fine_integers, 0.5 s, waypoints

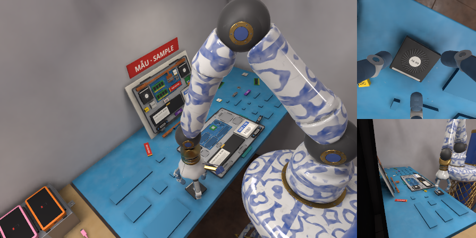R 366 157 49, 0 0 -100, 11 99 0, 68, tips 0 -42 146, 36 21 146, -36 21 146. Base. Camera 40 474 775, 56 -49 -67, -73 -67 -12
36648,15675,4863,1797,31362,-57,6780,0,-4200,14636,3644,2075,14624,-3617,2088,14611,0,0,0

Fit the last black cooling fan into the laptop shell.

36645,15720,2703,1792,31362,-56,6797,0,-4222,14638,3674,2081,14626,-3571,2128,14612,-13,18,1
